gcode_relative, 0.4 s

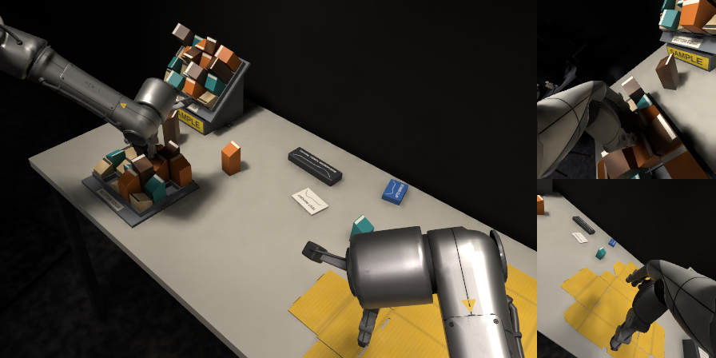R 523 -380 264, 0 0 -100, 100 0 0, 104, tips 9 -10 133, 25 112 135, 6 113 135, -11 113 131. L 687 331 103, 1 0 -100, -13 -99 -1, 32, tips 14 -25 134, 26 -73 135, 7 -73 135, -11 -46 60. Base. Camera 100 -460 830, 63 43 -65, 60 -80 5

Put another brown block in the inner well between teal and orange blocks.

T2 G91 G1 X0.1 Y-0.3 Z-0.9 A0.0 B0.0 C0.0 S34.5
T2 M100 (thumb) 0.0 36.3 12.0
T2 M100 (index) 2.8 -19.8 5.9
T2 M100 (middle) 1.3 -17.8 6.9
